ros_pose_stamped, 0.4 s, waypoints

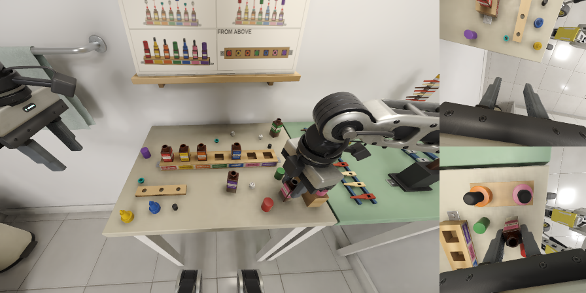R 313 -184 56, 1 0 -100, -97 -23 -1, 31. L 319 311 171, 0 0 -100, -100 -5 0, 43. Base. Head 0 45. Camera 121 0 393, 71 0 -71, 0 -100 0
right_pose: {position: {x: 0.3132, y: -0.1842, z: 0.0559}, orientation: {x: -0.785, y: 0.620, z: -0.001, w: 0.003}}
right_gripper: {position: 0.0305}
left_pose: {position: {x: 0.3192, y: 0.3108, z: 0.1715}, orientation: {x: 0.723, y: -0.691, z: -0.001, w: 0.001}}
left_gripper: {position: 0.0426}
base: {forward: 0.0000, left: 0.0000, turn_left: 0.000}
head: {pan: -0.003, tilt: 0.785}

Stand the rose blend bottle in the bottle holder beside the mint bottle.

right_pose: {position: {x: 0.3152, y: -0.1812, z: 0.0638}, orientation: {x: -0.782, y: 0.623, z: -0.001, w: 0.003}}
right_gripper: {position: 0.0000}
base: {forward: 0.0000, left: 0.0000, turn_left: -0.001}
